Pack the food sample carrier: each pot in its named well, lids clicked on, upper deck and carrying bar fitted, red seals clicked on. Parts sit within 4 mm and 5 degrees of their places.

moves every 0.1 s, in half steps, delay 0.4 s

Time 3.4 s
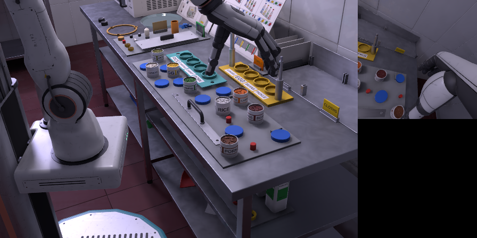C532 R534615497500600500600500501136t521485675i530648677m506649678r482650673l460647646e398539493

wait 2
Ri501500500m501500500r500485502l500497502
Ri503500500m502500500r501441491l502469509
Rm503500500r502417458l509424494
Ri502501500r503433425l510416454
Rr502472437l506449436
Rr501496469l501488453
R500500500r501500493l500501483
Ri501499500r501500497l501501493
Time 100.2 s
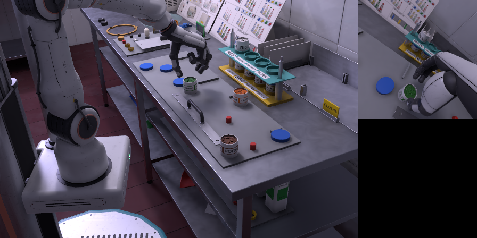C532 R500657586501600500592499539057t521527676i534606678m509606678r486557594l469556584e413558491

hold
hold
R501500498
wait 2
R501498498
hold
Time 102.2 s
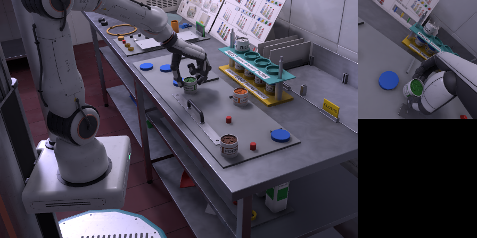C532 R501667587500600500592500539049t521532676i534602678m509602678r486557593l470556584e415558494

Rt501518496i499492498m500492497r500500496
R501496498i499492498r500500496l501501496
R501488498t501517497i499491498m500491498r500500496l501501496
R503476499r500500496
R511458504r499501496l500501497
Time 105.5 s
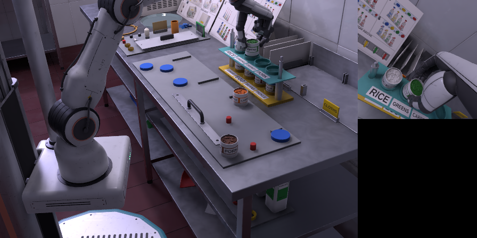C532 R562641609500600500592500539043t521534677i534599678m509599678r485560580l469559572e454574526

R499510497
R501518498
R501520498
R499514497
R497504497
R497498497
hold
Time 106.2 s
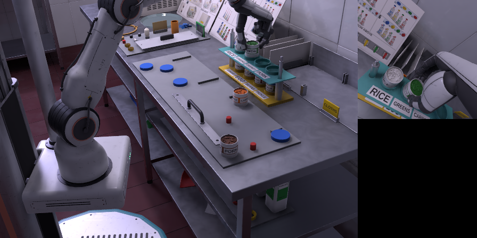C532 R563644609500600500592500539043t521534677i534599678m509599678r485560580l469559572e454575526

hold
Rt501509498i499495499m500496499
Rt500499500i500499500m500499500
Ri500501500m500501500
Rt500499500i500502500m500502500
Rt500499500i500503500m500503500
Rt500498500i500503500m500503500
Rt500498500
Rt500498500r500499501l500499501
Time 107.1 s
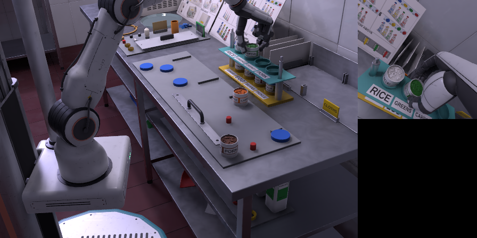C532 R562646609500600500592500539046t521532677i534600678m509600678r485560580l469559572e454575526

R499486497t500496500i500503500m500503500r500499502l501497504
R499466497r501498509l501496505
R494448486500506500500r501500507l500498507
R484442463500512500500r500499504l500499505
R477460440500520500500r499500503l501500503
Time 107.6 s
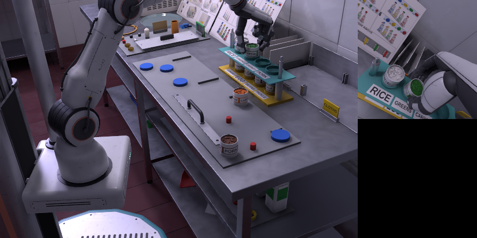C532 R562646609500600500592500539052t521530677i534603678m509604678r485560581l469559573e454575526

R471494421500528500500l501500502
R467524412500530500500r500500503l501500503
R467532412498530499500r500500503
R467534412497532501500l501500502
R465534411497532503500r500499502
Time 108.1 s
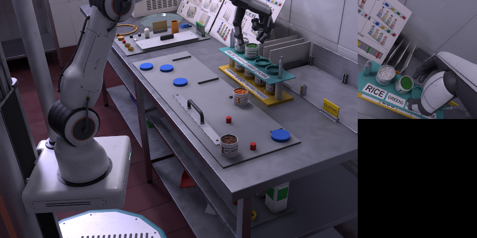C532 R558636598500600501597500525058t521527677i534606678m509606678r486558590l469555581e446568519

R465534411497530501500
R467536412497530501500
R470542417497528501500
R474550431497524501500
R480552450497518503500
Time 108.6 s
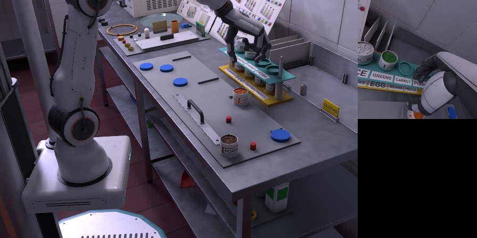C532 R550644574501600502600499497058t521527677i534606678m509606678r486557593l470555584e434562508

R490546472497510503500
R497530489497504501500
hold
hold
hold
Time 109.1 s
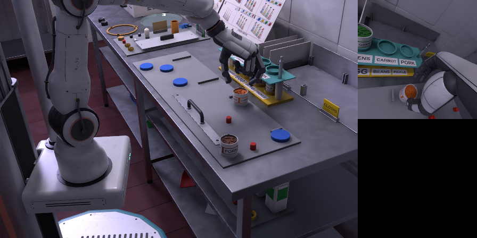C532 R544657559500600501597500478058t521527677i534606678m509606678r486557594l470555584e430560504

R499516497
R499534497t500503500i500497500m500497500
R499540497t500504500i499498500
R499532497t500502500i500498500
R499518497t500505499i500497499m500497499r500500499
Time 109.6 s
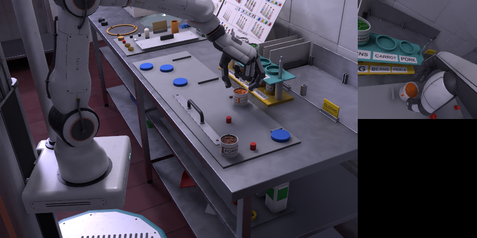C532 R544659559500600500597500477058t521527677i534606678m509606678r486557594l470555584e431561504

Rt500501500i500499500m500499500r500500501
Rt500499500r500500501
Rt500501500i500499500m500498500
Rt500504500i500495500m500495500
hold
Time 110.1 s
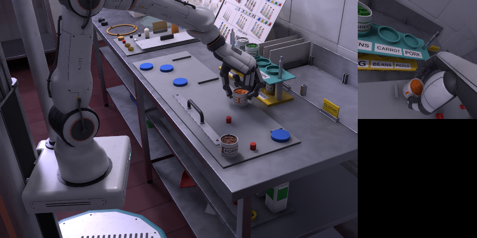C532 R544667559500600500597500477050t521531676i534603678m509603678r486557594l470555584e433561506

Rt500499500i500500501m499500500
Rt500506499i500499499m499498499r500500498l500500499
Rt501513498i499495499m500495498r500500496l500500496
R498496499t501517496i499492498m500492497r500500496l501501496
R500488500r500500496l501501496
R500474500t501516496i499491498m500491497r500500496l501501496
R502454501500498500500t501516497m500491498r500500496
R504434506500496500500r500501496l500501497
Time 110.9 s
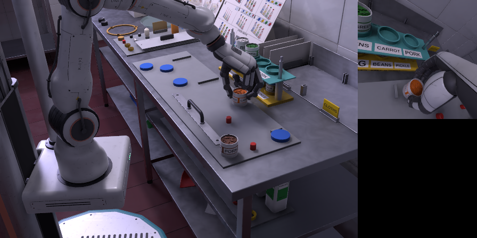C532 R544667559500600500597500477044t522534676i534600678m509600678r486557591l470555582e433561506

R513416517500490500500r500501496l500501497
R524410531500482500500
R535420547500474500500r499501496l500501497
R542436558500468500500
R547454563500464500500
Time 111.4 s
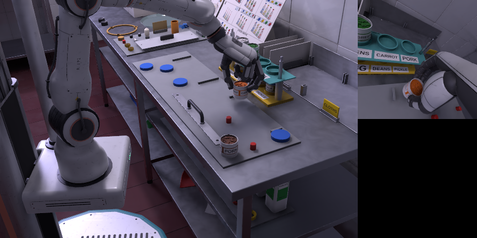C532 R545656560500600500598500479043t521535676i534599678m509599678r486558585l470557576e430561504

R551468565503462499500r500502499l500501499
R550480566503462499500
R549488564503464499500
R544498558505468497500r500502499
R537508548505474497500
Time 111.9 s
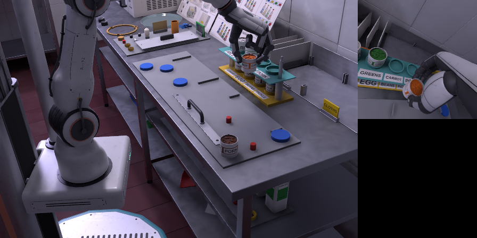C532 R556638575499600499600501507043t521535676i534599678m509599678r486558581l469559573e440564510

R525518533503482497500
R513522517503490499500
R503514505
R500502500
hold
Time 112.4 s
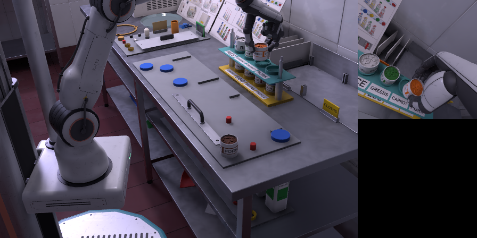C532 R568638590499600499593501536043t521535676i534599678m509599678r486561579l469559572e453571518

R499498497503500499500
hold
hold
R499506497
R499514497
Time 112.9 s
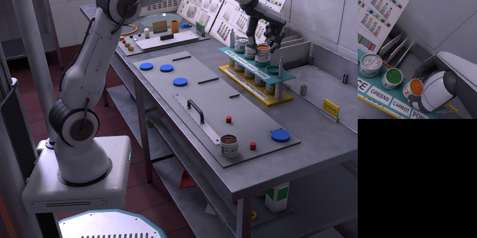C532 R569641592500600500592501539043t521535676i534599678m509599678r486561579l469559572e454572518

R499520497
R499518497
R499510497
hold
hold
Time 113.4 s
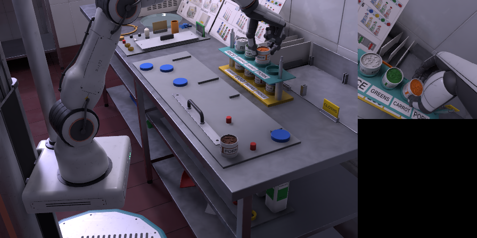C532 R570643592500600500592500539043t521535676i534599678m509599678r486561579l469559572e454572518

Rt500512498i499494499m500494499
Rt500504499i500498499m500498499
Rt500499500i500501500m500501500
Rt500499500i500501500m500501500
Rt500498500i500502500m500502500
Rt500498500i500502500m500502500
Ri500502500m500502500
Rt500498500i500501500r500499502l500499502
R499494497t500497500i500502500m500503500r500496505l501498505
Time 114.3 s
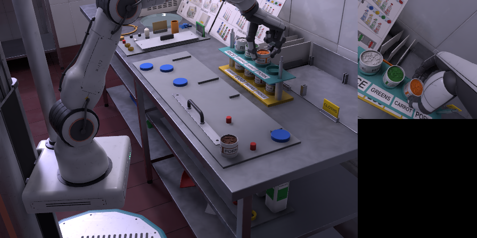C532 R570646592500600500592500539047t521532676i534601678m509601678r486561579l469559572e454572518

R497474497t500496500i500503500m500503500r500497509l502496506
R494450492r500500506l501498507
R485438468r500499504
R475448440r500500503l500500505
R464476415r500500503l500500503
R461508406r500500503
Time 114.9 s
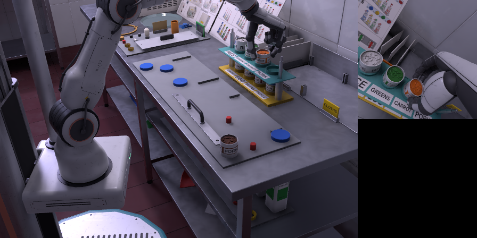C532 R569642592500600500592500539056t521528676i534605678m509605678r486558587l470556578e453571518

R460524401r500500503l501500501
R458524401r500499502
R458522402
R457524400497500501500
R459524399
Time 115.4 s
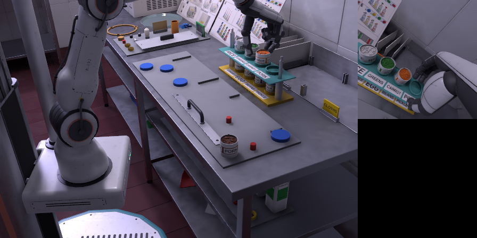C532 R562636573501600501592499539057t521527676i534606678m509606678r486558592l469556584e439563505

R458522401
R458524401
R459524399
R460524401
R460522403
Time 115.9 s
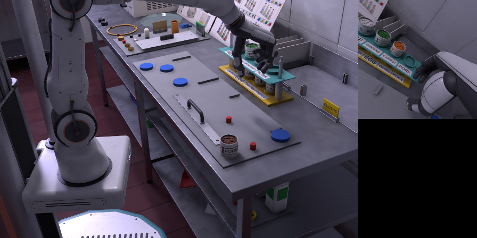C532 R551643546501600501592499539057t521527676i534606678m509606678r486557593l470556584e423559495

R460524401
R461524399
R460524401
R460524401
R463524406
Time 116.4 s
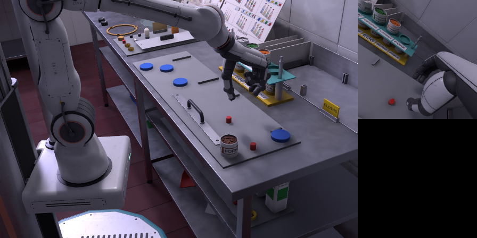C532 R539650520501600501592499539057t521527676i534606678m509606678r486557593l470556584e410558492

R464522411
R472516430
R482512452
R491506476
R498502493497500501500
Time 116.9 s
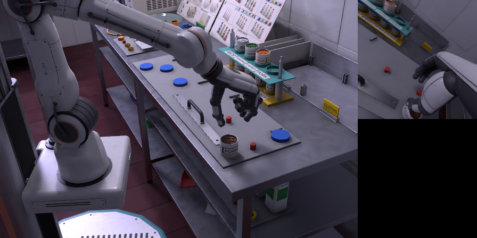C532 R529656494501600501592499539057t521527676i534606678m509606678r486557593l470556584e403559495

hold
hold
hold
hold
R501500498
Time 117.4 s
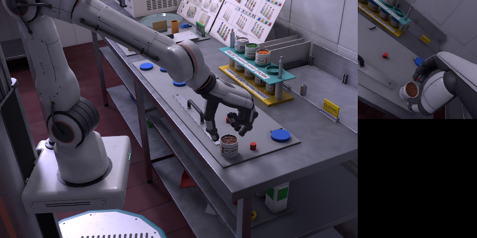C532 R525659485500600500592500539057t521527676i534606678m509606678r486557593l470556584e403559496

hold
hold
R500500500
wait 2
R500516500
R500532500t500502500i500498500m500497500
R500540500i499499500m500498500
R498534499t501508499i499497500m500496499r499500498l500500498
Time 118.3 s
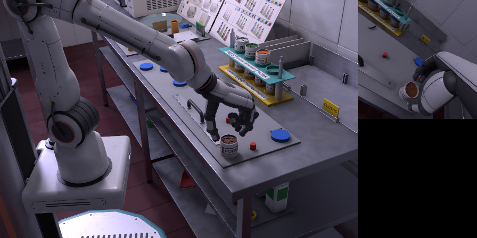C532 R525659485500600500592500539057t521527676i534606678m509606678r486557593l470556584e404559496

R498520499t500501500i500499500m500499500r499500500l500500501
Rt500506499i500497500m500496499r500500499l500500499
Rt499498500i500499500m500501500r500500501l500500501
Rt500500501i500498500m500498500r500500501
Rt500497501i500496500m500501500
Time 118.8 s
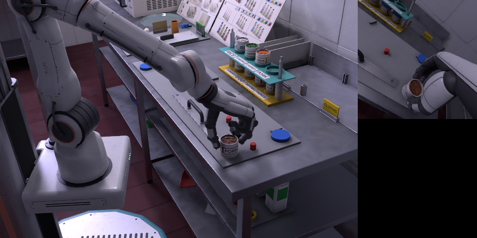C532 R525667485500600500592500539050t522532676i533604678m509602677r486557592l470556583e407559495

hold
Rt500501500i500500501m500501500
Rt500508499i500499500m500497500r500500499l501500499
Rt501514498i499495499m500493499r500500496l501501496
R500498500t501518496i499492498m500491498
R501490504r500500496l501501496
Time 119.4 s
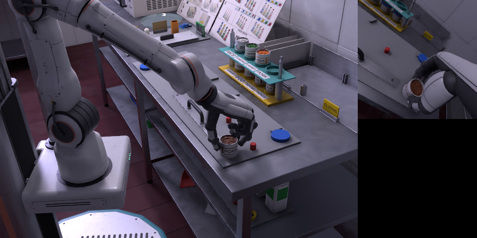C532 R525667485500600500592500539049t521530677i534600678m509602677r486557594l469556584e407559495

R503480511t501517497i499491498m500492498r500500496l501501497
R509470530r500501496l501501497
R517462552r500501496l500501497
R524462575r500501496l500501497
R528464589
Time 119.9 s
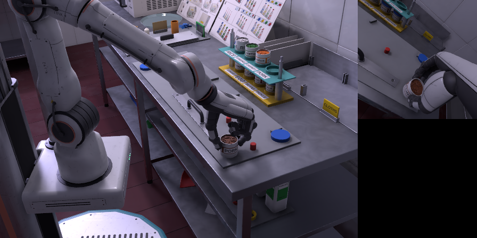C532 R526666486500600500592500539043t521535676i533600678m509600678r486557589l470557580e406559495

R530468596r500501496l500501497
R531468600
R529472600
R531472600r499502499l500500499
R531472598
